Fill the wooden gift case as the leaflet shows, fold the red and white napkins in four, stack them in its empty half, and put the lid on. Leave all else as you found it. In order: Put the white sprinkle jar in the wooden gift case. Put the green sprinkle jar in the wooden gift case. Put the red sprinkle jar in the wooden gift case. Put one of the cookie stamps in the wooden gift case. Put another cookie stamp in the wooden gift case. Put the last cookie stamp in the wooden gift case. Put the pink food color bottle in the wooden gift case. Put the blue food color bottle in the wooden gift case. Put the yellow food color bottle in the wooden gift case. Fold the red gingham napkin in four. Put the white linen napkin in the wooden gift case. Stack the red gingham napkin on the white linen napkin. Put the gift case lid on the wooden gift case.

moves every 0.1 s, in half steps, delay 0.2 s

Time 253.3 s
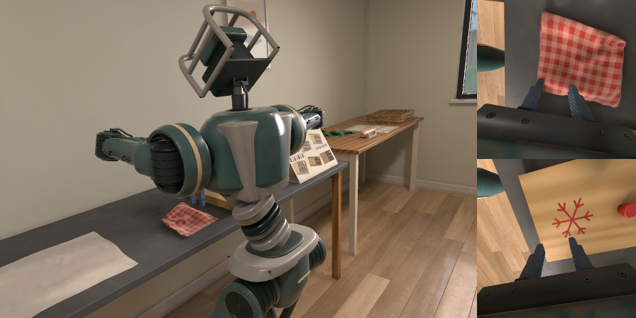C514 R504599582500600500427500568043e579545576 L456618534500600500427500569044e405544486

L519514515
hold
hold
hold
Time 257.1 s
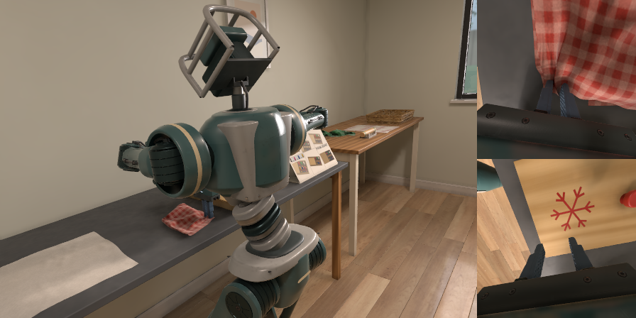C514 R506600584500600500427500568043e580545575 L461634542500600500428500569011e411554491

L496504504
L497504503500500500495
L494504503
L494504503
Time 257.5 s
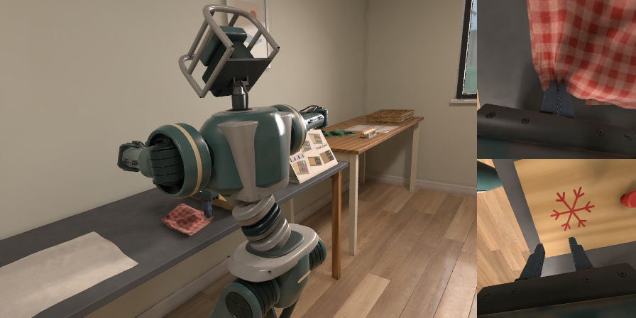C514 R506600584500600500427500568043e580545575 L460634543500600500428500569002e412554491

hold
L497504503
hold
hold
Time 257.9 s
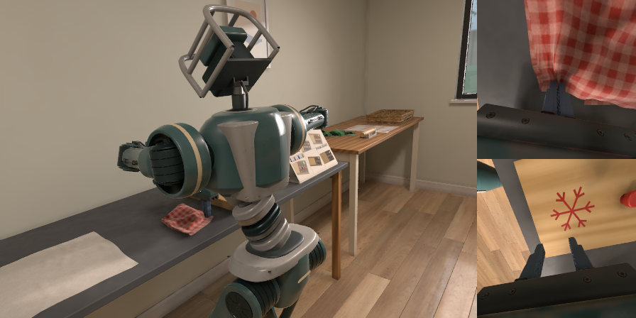C514 R506600584500600500427500568043e580545575 L460634543500600500428500569002e411554491

hold
L496488493
L492472486
L488456478
L487448474
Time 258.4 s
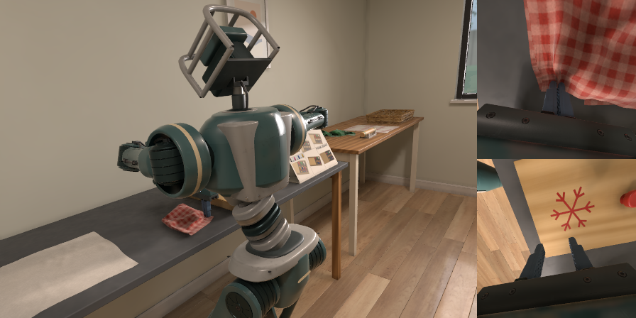C514 R506600584500600500427500568043e580545575 L459632542500600500428500569002e410552490

L489456477
L492470486
L495486491
hold
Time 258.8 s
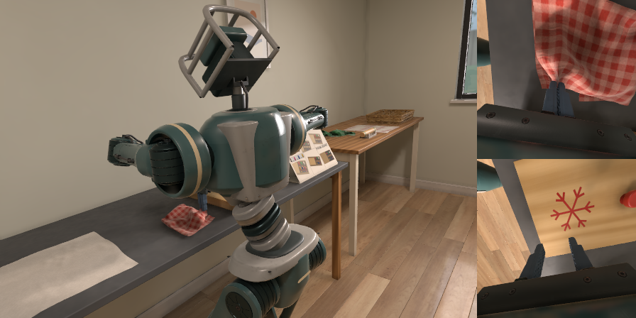C514 R506600584500600500427500568043e580545575 L457623538500600500428500569002e405547486

hold
L501500501
R499500499 L499498499
R492502491 L490486487
R482504481 L480472473
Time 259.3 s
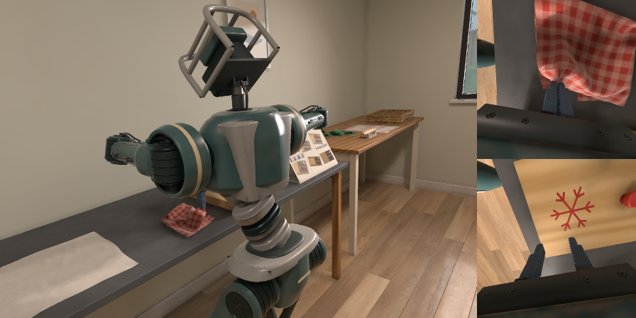C514 R506600584500600500427500568043e580545575 L456622537500600500428500569002e405546486

R471504469 L467458457
R466506464500502500500 L461450447e458456449
R464506462e465498522 L458448444500500500500e456458442
R463508461 L458448444e458466438
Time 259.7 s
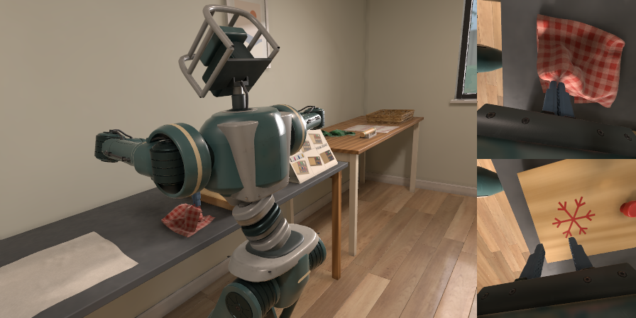C514 R501601579500600500427500569043e576546578 L450614529500600500428500569002e397540478

R462508459 L456452442e461468432
R460512458 L456458442
R453514451e438504525 L455468444
R444518443e424502528 L456478448
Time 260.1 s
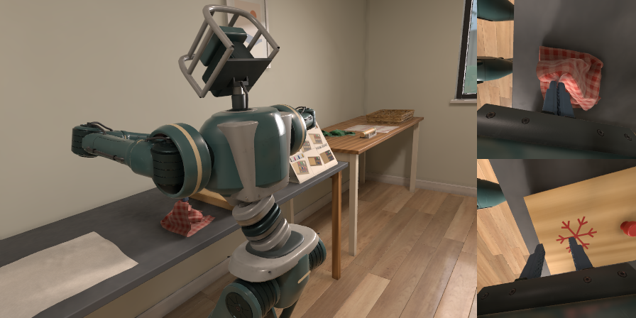C514 R493603570500600500428500569043e567547583 L441603517500600500428500569002e389533464

R440522439 L456488448500500500500
R441524437 L456494448
R442526439 L453500448
R444530440 L453508448
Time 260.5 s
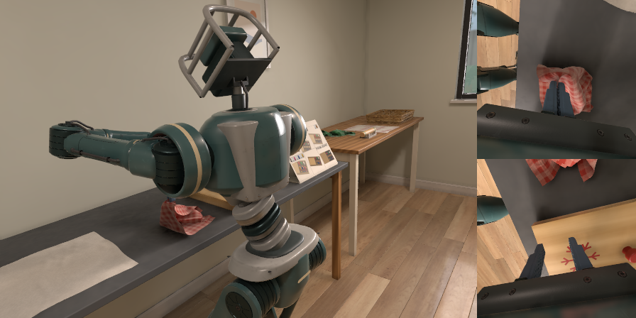C514 R481607558500600500428500569043e549549588 L431600506500600501428500569002e383531449

R446534446 L449520446
R450536450 L448532445
R457534458 L451540448
R463532464e442518491 L458540452
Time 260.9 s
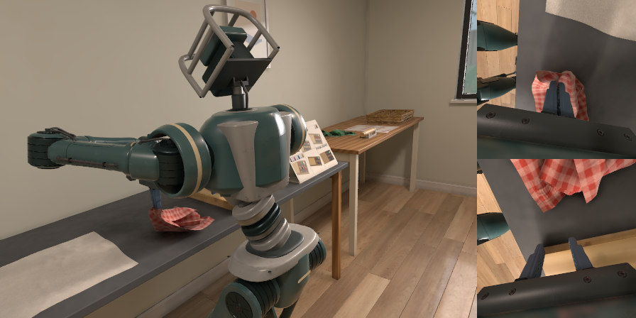C514 R469614546500600500428500569043e531554589 L421604494500600501428500569002e380535432

R470528471e454512492 L466534464
R479520478 L475524474
R489512488 L486514485
hold
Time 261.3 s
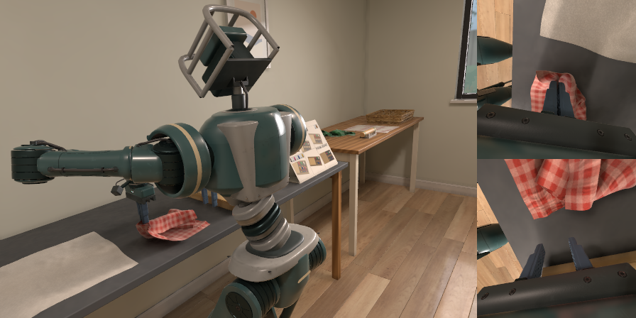C514 R463620540500600500428500569043e520557587 L413611486500600501428500569002e380539420

L500500500
hold
hold
R496504493
R492510483500500500497
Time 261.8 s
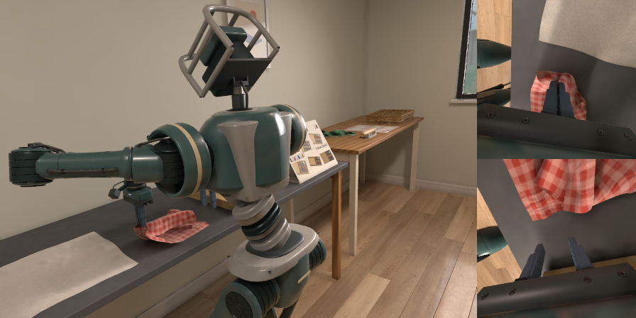C514 R462621539500600500428500569043e520558587 L413612485500600501428500569002e380539419

R488516476
R485518473
R484518468
R484520468
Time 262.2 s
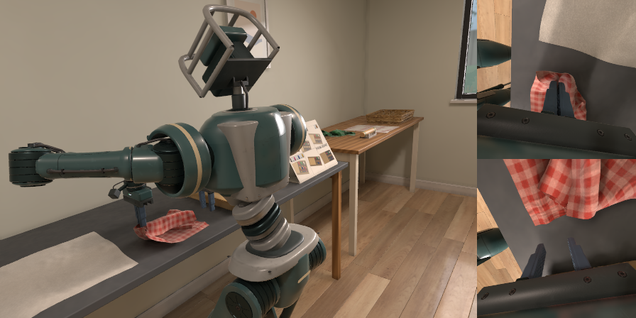C514 R460623536500600500428500569040e515560585 L413612485500600501428500569002e380539419

R484522471
R484524474500498500497
R486526480
R489528488
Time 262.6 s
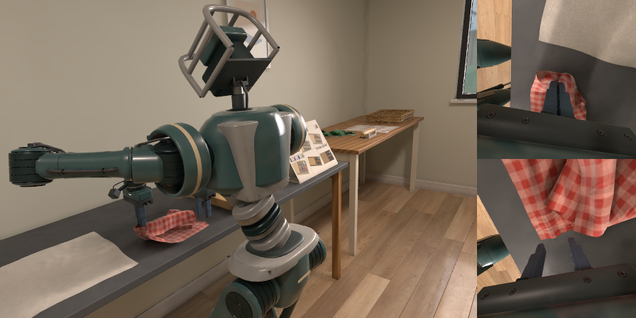C514 R457628529500600500428500569040e508564582 L413611485500600501428500569002e380539419

R494526497
R499520499
R500510500
hold
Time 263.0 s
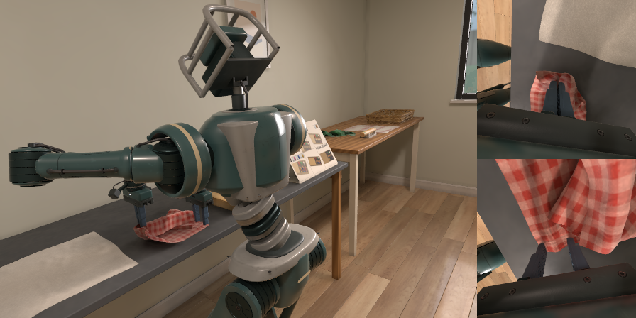C514 R455633527500600500427500569037e506567580 L413611486500600501428500569002e380539419

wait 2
R500502500500500500496
hold
R499502501500500500494
hold
